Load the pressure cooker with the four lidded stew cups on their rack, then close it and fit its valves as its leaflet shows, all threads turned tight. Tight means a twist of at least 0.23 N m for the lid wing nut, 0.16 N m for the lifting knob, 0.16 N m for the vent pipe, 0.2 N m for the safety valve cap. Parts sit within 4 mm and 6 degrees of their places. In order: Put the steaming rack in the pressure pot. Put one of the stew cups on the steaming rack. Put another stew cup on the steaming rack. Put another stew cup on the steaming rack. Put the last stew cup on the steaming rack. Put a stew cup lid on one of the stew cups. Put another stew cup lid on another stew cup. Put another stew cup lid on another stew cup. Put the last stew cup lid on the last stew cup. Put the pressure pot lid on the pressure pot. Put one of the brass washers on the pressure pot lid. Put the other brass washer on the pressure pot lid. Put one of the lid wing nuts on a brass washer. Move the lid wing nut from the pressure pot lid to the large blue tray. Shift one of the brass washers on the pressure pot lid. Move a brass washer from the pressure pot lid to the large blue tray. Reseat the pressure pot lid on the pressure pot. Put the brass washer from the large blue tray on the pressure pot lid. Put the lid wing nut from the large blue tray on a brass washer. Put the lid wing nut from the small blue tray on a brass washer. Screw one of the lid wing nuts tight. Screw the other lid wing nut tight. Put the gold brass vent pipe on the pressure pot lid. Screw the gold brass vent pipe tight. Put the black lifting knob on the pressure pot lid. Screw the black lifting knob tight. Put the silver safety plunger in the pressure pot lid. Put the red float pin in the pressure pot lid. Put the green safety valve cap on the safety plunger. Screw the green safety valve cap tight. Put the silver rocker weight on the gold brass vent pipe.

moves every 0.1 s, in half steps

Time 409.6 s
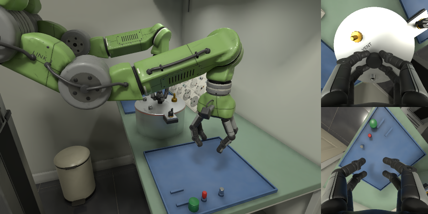C524 R537578366500600501414499550039t518472647i518527647m482528646r482472646e463528347 L500577452500600500466500406020t520517646i518481647m482481646r482518646e424519436

L497498499500492500500t500502500i500499500m500499500r500502500
L497498499500486500500t500506500i500495500m500495500r500506500
L498498501500468500500t499509500i500490499m500490500r500511500
L498498501500448500500i500490499m500490500
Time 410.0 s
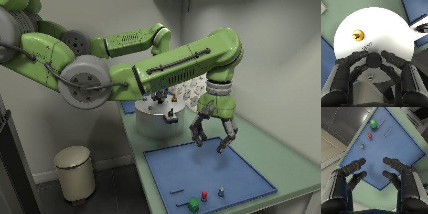C524 R537578366500600501414499550039t518472647i518527647m482528646r482472646e463528347 L500577452500600500477500403031t519523646i518476647m482477646r482523646e424519436

L497500499500420500500i500494500m500495500r500505500
L497500499500398500500i500499500m500499500
L497500499500386500500
L498498501500384500500
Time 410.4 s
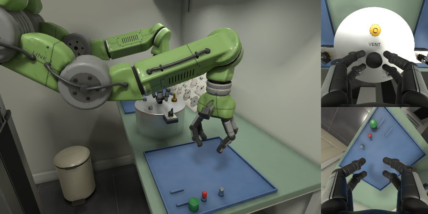C524 R537578366500600501414499550039t518472647i518527647m482528646r482472646e463528347 L500577452500600500542500409040t519528646i518471646m482471646r482528646e424522436

L498498501500384500500
L497498499500384500500
L497498499500382500500
L497498499500384500500
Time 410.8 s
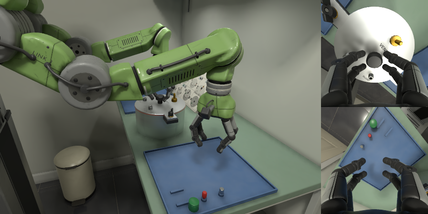C524 R537578366500600501414499550039t518472647i518527647m482528646r482472646e463528347 L500577452500600500595500469040t519528646i518471646m482471646r482528646e425525436

L497498499500384500500
L498498501501390502500
L497500499500428500500
L498500501500472500500
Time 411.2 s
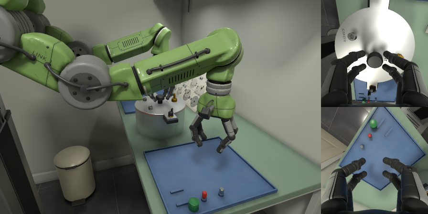C524 R537578366500600501414499550039t518472647i518527647m482528646r482472646e463528347 L500577452500600500593500536040t519528646i518471646m482471646r482528646e425528437

hold
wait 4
L498500501
hold
hold
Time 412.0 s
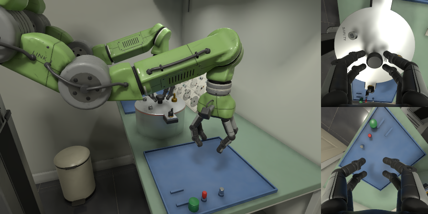C524 R537578366500600501414499550039t518472647i518527647m482528646r482472646e463528347 L500577452500600500592500540040t519528646i518471646m482471646r482528646e425528437

L497500499
hold
Lt500496500i500504500m500505500r500496500
hold
Lt500496500i500504500r500496500
Lt500496500i500504500m500505500r500496500
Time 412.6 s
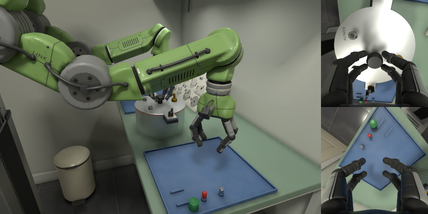C524 R537578366500600501414499550039t518472647i518527647m482528646r482472646e463528347 L500577452500600500592500540032t519523646i518475646m482476646r482524646e425528437

Lt500496500i500504500r500496500
Lt500496500i500504500m500504500r500496500
Lt500496500i500504500m500505500r500496500
Lt500501500i500504500r500496500
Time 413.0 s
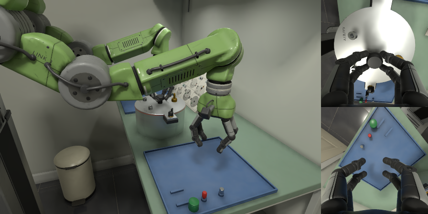C524 R537578366500600501414499550039t518472647i518527647m482528646r482472646e463528347 L500577452500600500592500540024t519520646i518479646m482480646r482520646e425528437

Li500504500m500505500r500496500
Lt499500500i500499500m500501500r500501500
Lt500490497i500511496m500512495r500489496
Lt500483494i500521491m500521490r500479491
Lt500483494i500522491m500523490r500477491
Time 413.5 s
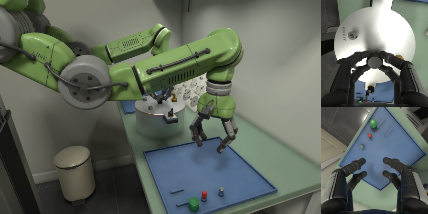C524 R537578366500600501414499550039t518472647i518527647m482528646r482472646e463528347 L500577452500600500592500540018t519518646i518483645m482484646r482517645e425528437

Lt500485494i500521491r500478491
Lt500485494i500522491m500522490
Li500522490m500523489r500478490
Lt499484493
Li500523490m500524489r500477490
L497498499500502500500r500476489
L497498499500508500500t499483493i500524489m500525488
L497498499500522500500i500525489
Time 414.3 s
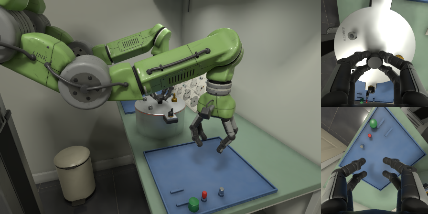C524 R537578366500600501414499550039t518472647i518527647m482528646r482472646e463528347 L500577452500600500592500538017t519517646i518483645m482485646r482516645e425528437

L497498499500542500500t499482492i500525488m500526487r500475488
L497498499500558500500i500526488r500474488
L497498499500566500500m500527487r500473487
L497498499500570500500t499481491i500527487m500527486
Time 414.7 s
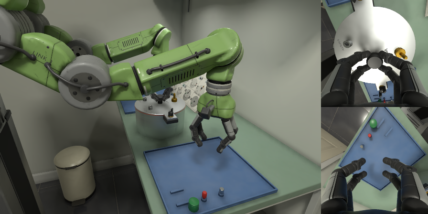C524 R537578366500600501414499550039t518472647i518527647m482528646r482472646e463528347 L500577452500600500600500509017t519517646i518484645m482485646r482516645e425527436

L497498499499572498500m500528486r500473486
L497498499499568498500t499480491i500528486m500529485r500471486
L497496499500556500500
L497496499500548500500
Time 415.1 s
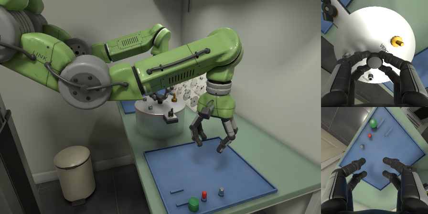C524 R537578366500600501414499550039t518472647i518527647m482528646r482472646e463528347 L500577452500600500592500461017t519517646i518484645m482485645r482516645e425525436

L497496499500544500500
L497496499500544500500
L497496499500544500500
L497496499500546500500
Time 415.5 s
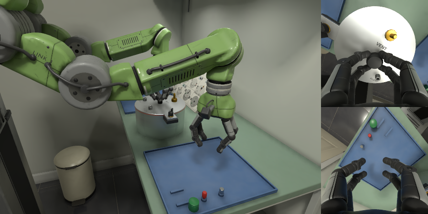C524 R537578366500600501414499550039t518472647i518527647m482528646r482472646e463528347 L500577452500600500573500432017t519516645i518483645m482486645r482516645e425524436

L497496499499546498500
L497496499500540500500
L500496500500528500500i501530485m501525487
L502496499500520500500
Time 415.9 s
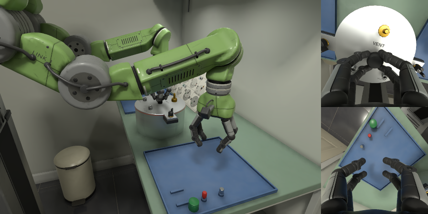C524 R537578366500600501414499550039t518472647i518527647m482528646r482472646e463528347 L499577453500600500554500416016t522515645i518483645m482489645r482515645e424523436

L497498499500498500500
Li501531484m501523487r501472485
Li500529486m500524486r500473486
hold
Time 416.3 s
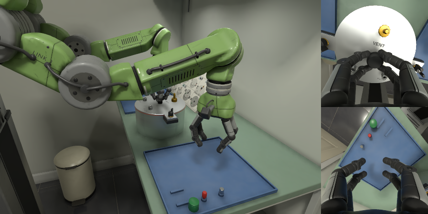C524 R537578366500600501414499550039t518472647i518527647m482528646r482472646e463528347 L499577453500600500556500417016t522515645i518483645m482489645r482515645e424523436

hold
Lt498486493i500522490m500519490r500480490
Lt499495498i500508497m500507497r500493497
Lt500501500i500499500m500499500r500501500
Lt499501500m500499500r500501500
Lt499502500i500499500m500498500r500501500
L500500500t499503500i500499500m500498500r500502500
Lt498506500i500495500m500492500r500506500
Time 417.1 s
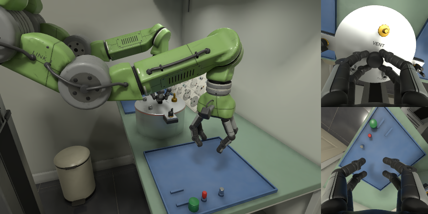C524 R537578366500600501414499550039t518472647i518527647m482528646r482472646e463528347 L499577452500600500555500416022t523518645i518480646m482486645r482517646e424523436

Lt498512501i500489501m500485501r500512501
Lt498513501i500489501m500483501r500512501
Lt497506501i500495501m500489501r500507501
Li500500499m500497500r500502500
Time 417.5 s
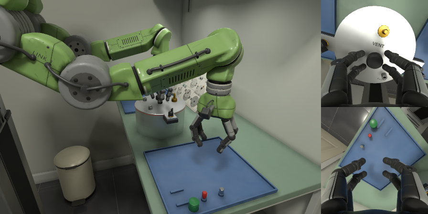C524 R537578366500600501414499550039t518472647i518527647m482528646r482472646e463528347 L500577452500600500555500416044t520530646i518470647m482472646r482528646e425523436

Lt499498500i500502500m500501500
hold
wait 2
R504502494 L497482499t500506500i500494500m500495500r500506500
R511510485 L495464504500496500500t500510500i500490500m500490500r500511500
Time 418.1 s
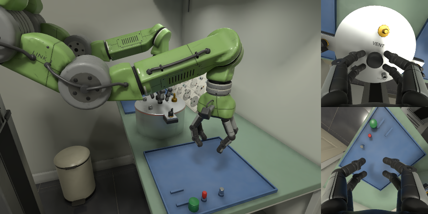C524 R537578366500600501414499550039t518472647i518527647m482528646r482472646e463528347 L499577452500600500555500416041t519529647i518471647m482471646r482529646e424523436

R521536473 L485454522500482500500
R528566464499500498500 L469456544500462500500r500506500
R532582462 L451466573500436500500
R529578466499502498500 L437482597500416500500
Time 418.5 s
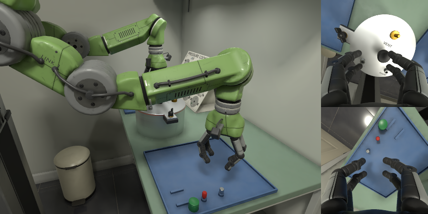C524 R543590359499600500414499550039t518472647i518527647m482528646r482472646e467531346 L494568461500600500574500433060t519538646i518462647m482462646r482539646e422520438

R518560477 L431494608500404500500i500499500
R508540488 L428502611501402502500
R500520496 L428506611501402502500
R499506498 L426510612501402502500
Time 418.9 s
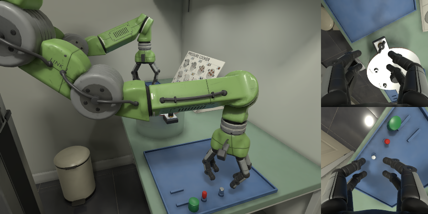C524 R546599356499600500414499551039t518472647i518527647m482528646r482472646e469533346 L483568480501600499599499485061t519538646i518461647m482461646r482539646e417523443

L425512610501402502500
L427514609501402502500
L430518610501402502500
L430520610501404502500
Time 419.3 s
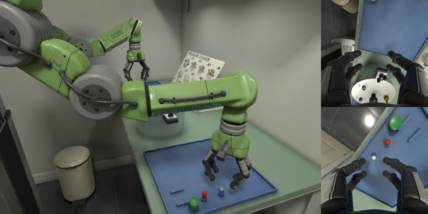C524 R546600356500600500414500551039t518472647i518527647m482528646r482472646e469533346 L467571506501600499581500559061t519538646i518461647m482461646r482539646e416525451

L429522609503404501500
L430522606503406501500
L437522597503416501500
L446518582503428501500
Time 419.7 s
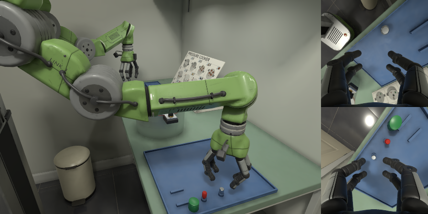C524 R546600356500600500414500551039t518472647i518527647m482528646r482472646e469533346 L456575525501600499535501594061t519538646i518461647m482461646r482539646e415527462

L460514559503446501500
R499500498 L473508538503464501500
L486502519503482501500
hold
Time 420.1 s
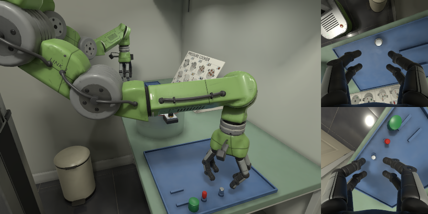C524 R546600356500600500414500551039t518472647i518527647m482528646r482472646e469533346 L448578537500600500501500600061t519538646i518461647m482461646r482539646e415527468

hold
hold
L498498496500500500500
Rt500504500i500497500m500498500r500502500
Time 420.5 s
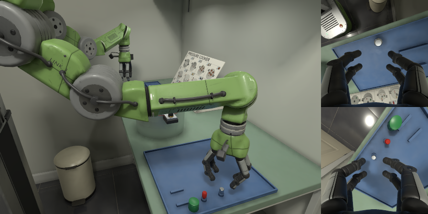C524 R546600356500600500414500551039t518472647i518527647m482528646r482472646e469533346 L448578537500600500501500600061t519538646i518461647m482461646r482539646e415527468

R500506500t500506500i500495500m500495500r500505500
R502514499t500506500i500495500
R502524499500498500500t500506500i500495500m500495500r500504500
R501530497t500506500i500495500m500495500r500504500
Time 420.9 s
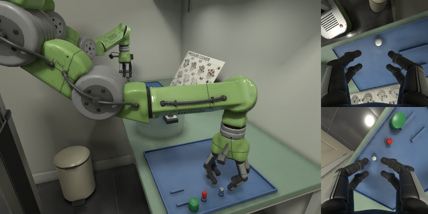C524 R546603356500600500414500550026t518480647i518522647m482522646r482477646e470533346 L448578537500600500501500600061t519538646i518461647m482461646r482539646e415527468

R499528498t500506500i500495500m500495500r500504500
R497520499t500506500i500495500m500495500r500504500
R497510499t500506500i500495500m500495500r500504500
Rt500506500i500495500m500495500r500504500
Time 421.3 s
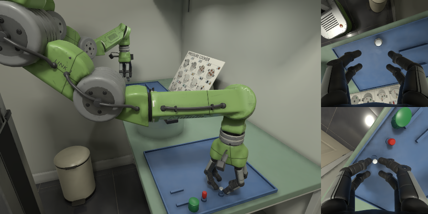C524 R546607356500600500414500550014t518487647i518517647m482517646r482482646e470534346 L448578537500600500501500600061t519538646i518461647m482461646r482539646e415527468

R499500498t500506500i500495500m500495500r500504500
Rt500501499i500499499m500495500r500504500
Ri500499499m500495500r500504500
Rm500495500r500504500
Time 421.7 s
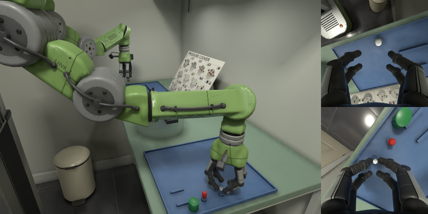C524 R546607356500600500414500550011t518488647i518516647m482511647r482487646e470534346 L448578537500600500501500600061t519538646i518461647m482461646r482539646e415527468

Rm500495500r500504500
Rm500495500r500505500
Rm500495500r500505500
Rm500497500r500505500
Rr500505500
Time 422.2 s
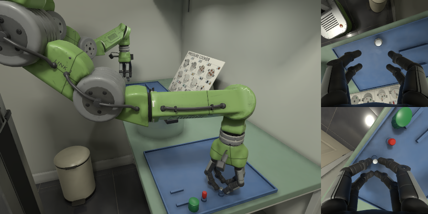C524 R546607356500600500414500550011t518488647i518516647m482506647r482492647e470534346 L448578537500600500501500600061t519538646i518461647m482461646r482539646e415527468

Rt500512495i500483493m500483491r500516492
R499498498t500523488i500467482m500468479r500531480
R499492498t500530481i500458471m500459466r500540468
R497486499i500459472m500460467
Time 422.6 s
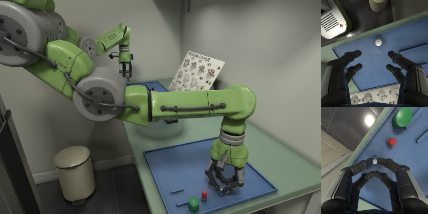C524 R546607356500600500414500550006t518490646i518513646m482504646r482495646e470534346 L448578537500600500501500600061t519538646i518461647m482461646r482539646e415527468

R497476499t501530481m500459467
R497470499m500460468
R499470498
R499478498
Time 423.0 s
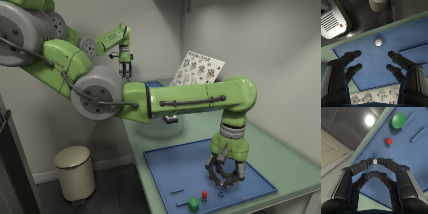C524 R546602356500600500414500550006t519491646i518513646m482504646r482495646e469533346 L448578537500600500501500600061t519538646i518461647m482461646r482539646e415527468

R499488498
hold
hold
R490490513
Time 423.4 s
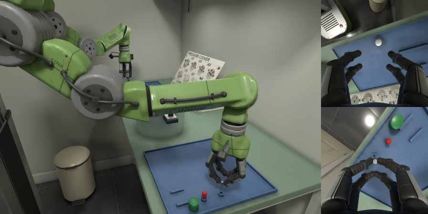C524 R546600356500600500414500550006t519491646i518513646m482504646r482495646e470533346 L448578537500600500501500600061t519538646i518461647m482461646r482539646e415527468

R481478532
R466462558
R454450576 L497500499
R444440593
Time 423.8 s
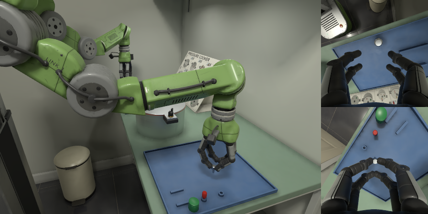C524 R540593367501600500414501550006t519491646i518513646m482504646r482495646e465533348 L448578537500600500501500600061t519538646i518461647m482461646r482539646e415527468

R440436604
R437434607
R435434608
R436436610502502504500
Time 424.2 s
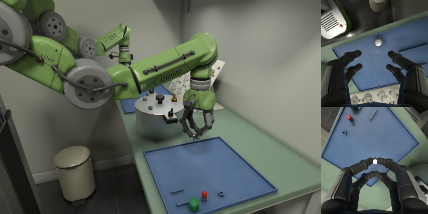C524 R528580389501600499414501550006t519491646i518513646m482504646r482495646e461530353 L448578537500600500501500600061t519538646i518461647m482461646r482539646e415527468

R436438610
R436440610 L499498498
R435444613501500502500
R432460616
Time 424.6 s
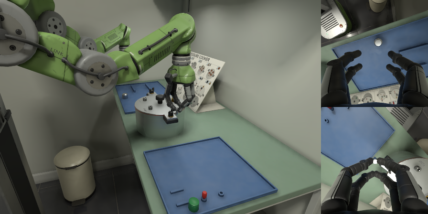C524 R518570409500600500414500551006t519491646i518513646m482504646r482495646e461526361 L448578537500600500501500600061t519538646i518461647m482461646r482539646e415527468

R431478619
R429492619
R428498622
R428504622t499529482i501459473e495482576
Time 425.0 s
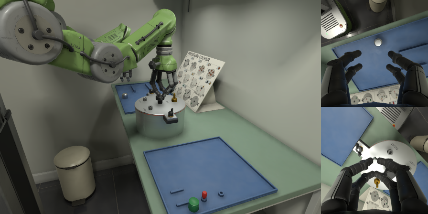C524 R504566434500600499414500551006t519491646i518513646m482504646r482495646e462523375 L448578537500600500501500600061t519538646i518461647m482461646r482539646e415527468

R430508617i501459473
R435516608i501459473
R443522592i501459473
R460522565i501459473
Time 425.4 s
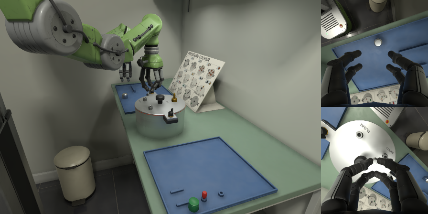C524 R490569460500600498414500551006t518491646i518513646m482504646r482495646e460519390 L448578537500600500501500600061t519538646i518461647m482461646r482539646e415527468

R477518538i501459473
R491512515i501459473
R495506504i501459473
Ri501459473
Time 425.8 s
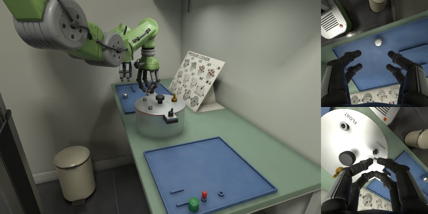C524 R487572466499600499414500551006t518491646i518513646m482504646r482495646e460519394 L448578537500600500501500600061t519538646i518461647m482461646r482539646e415527468

Ri501459473
Ri501459473
Ri501459473
hold
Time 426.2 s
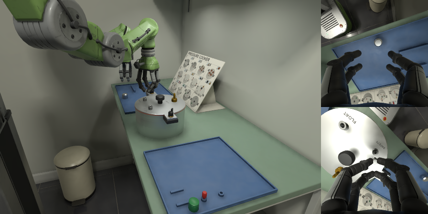C524 R487572466499600500414500551006t518491646i518513646m482504646r482495646e460519394 L448578537500600500501500600061t519538646i518461647m482461646r482539646e415527468

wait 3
R500498496
hold
R500498496
hold
hold
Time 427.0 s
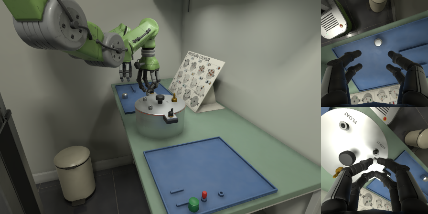C524 R487572466499600500414500551006t518491646i518513646m482504646r482495646e460519394 L448578537500600500501500600061t519538646i518461647m482461646r482539646e415527468

R495500493
R494502492
R491504489
R490504487
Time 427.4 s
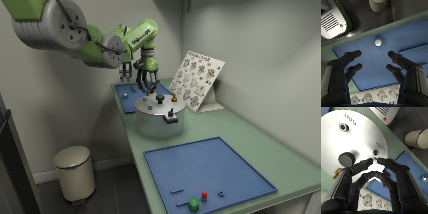C524 R486573465500600500414500551006t518491646i518513646m482504646r482495646e459520393 L448578537500600500501500600061t519538646i518461647m482461646r482539646e415527468

R490506487
R492504491
R495506493
R498506496
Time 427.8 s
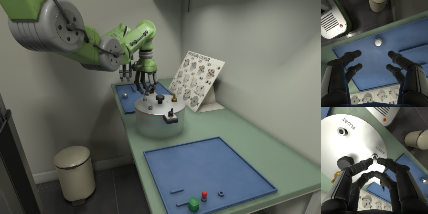C524 R484574463500600500414500551006t518491646i518513646m482504646r482495646e458521391 L448578537500600500501500600061t519538646i518461647m482461646r482539646e415527468

R499508498
R499510498
R498512496
R500510496
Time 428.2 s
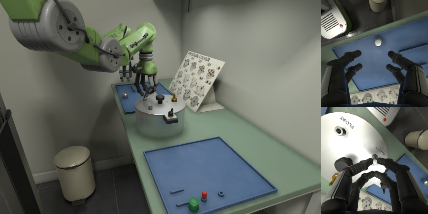C524 R484577463499600500414500551006t518491646i518513646m482504646r482495646e458522391 L448578537500600500501500600061t519538646i518461647m482461646r482539646e415527468

R500510496
R498510496
hold
hold
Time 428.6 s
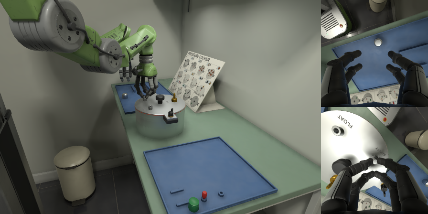C524 R484579463499600500414500551006t518491646i518513646m482504646r482495646e458522391 L448578537500600500501500600061t519538646i518461647m482461646r482539646e415527468

hold
hold
Rt501523487i500468482m500468478r500531479
R499498498t500508496i500488495m500488494r500512494
Rt500499500i500500501m500501500r500499500
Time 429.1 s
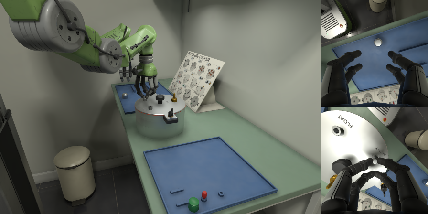C524 R484579463499600500414500551007t518490646i518513646m482504646r482494646e458522391 L448578537500600500501500600061t519538646i518461647m482461646r482539646e415527468

Rt500499500i500501500
R500496496t500499500i500501500m500501500r500499500
R500496496t500499499i500502499m500501499r500499499
R498494496t500495500i500505500m500506500r500494500
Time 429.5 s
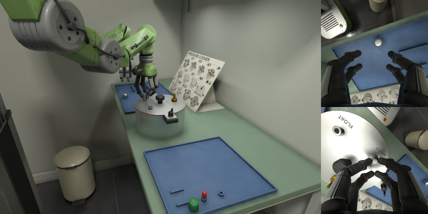C524 R485578463499600500414500551013t518488646i518516646m482507646r482492646e458522391 L448578537500600500501500600061t519538646i518461647m482461646r482539646e415527468

R499490498t500488500i500512500m500516500r500486500
R499476498t500485501i500514501m500519501r500482501
R501462493499500498500t501490500i500510500m500515500
R515454474i500503500
